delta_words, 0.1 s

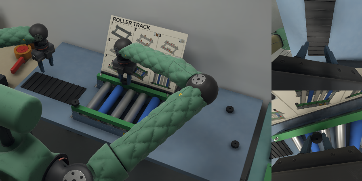R -66 1194 1309, 0 100 0, 89 -1 -46, 34. L -468 1162 1386, 0 100 0, 60 0 80, 51. Base. Camera 1322, -1 69 72, 100 1 0

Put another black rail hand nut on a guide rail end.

R left 48 up 4 away 32 ccw 1 close 10 L right 0 tipaway 0 B500500500
